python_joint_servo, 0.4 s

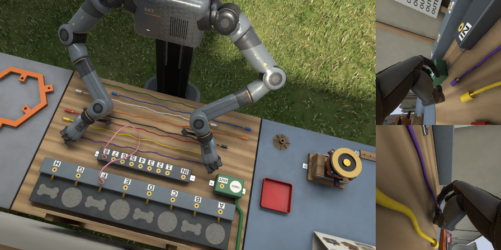R joints 17 45 -53 94 -25 -82 55, 557 -346 10, 7 -75 -65, 98 -8 20, 2, tips 17 32 107, 25 56 109, 6 45 63, -14 42 56. L joints 28 63 -65 112 -1 -88 72, 534 329 52, 2 57 -82, -96 -21 -17, 10, tips 17 -27 107, 26 -65 108, 6 -43 75, -13 -40 67. Torso joints 722. Base. Camera 877 175 1236, -38 0 -92, -22 97 9
right.servo_j([0.295, 0.787, -0.923, 1.633, -0.436, -1.434, 0.965])
right.gripper.move(0.002)
right.move_thumb(0.017, 0.032, 0.107)
right.move_index(0.025, 0.056, 0.109)
right.move_middle(0.006, 0.045, 0.063)
right.move_ring(-0.014, 0.042, 0.056)
left.servo_j([0.493, 1.092, -1.126, 1.961, -0.016, -1.537, 1.264])
left.gripper.move(0.010)
left.move_thumb(0.017, -0.027, 0.107)
left.move_index(0.026, -0.065, 0.108)
left.move_middle(0.006, -0.043, 0.075)
left.move_ring(-0.013, -0.040, 0.067)
torso.move(0.722)
base.move(0.000, 0.000, 0.000)

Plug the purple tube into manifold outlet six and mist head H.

right.servo_j([0.296, 0.786, -0.923, 1.629, -0.436, -1.431, 0.967])
right.gripper.move(0.000)
right.move_thumb(0.019, 0.039, 0.105)
right.move_index(0.025, 0.048, 0.104)
right.move_middle(0.006, 0.045, 0.064)
right.move_ring(-0.013, 0.042, 0.056)
left.servo_j([0.513, 1.051, -1.153, 1.923, -0.033, -1.572, 1.244])
left.gripper.move(0.011)
